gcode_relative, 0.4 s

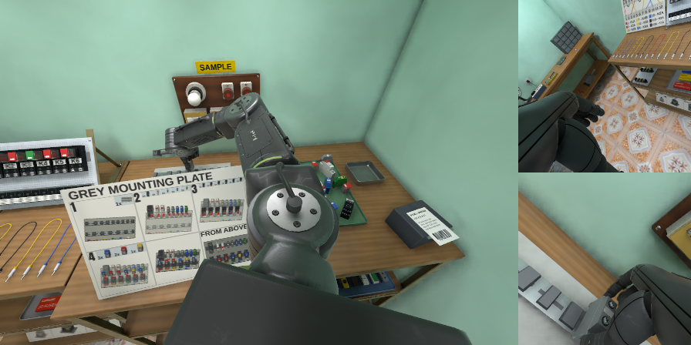R 510 -611 864, -1 1 -100, 37 -93 -1, 31, tips 14 9 105, 13 68 105, 6 38 53, -9 36 47, -18 35 42. L 507 257 1162, 0 0 -100, -100 0 0, 81, tips 13 10 103, 18 -89 104, 3 -90 105, -11 -90 102, -24 -88 86. Base. Head -75 43. Camera 75 -81 1403, 19 -71 -68, -97 -26 0

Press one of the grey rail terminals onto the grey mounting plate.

T1 G91 G1 X-0.2 Y0.5 Z-9.2 A0.0 B0.0 C0.0 S15.6
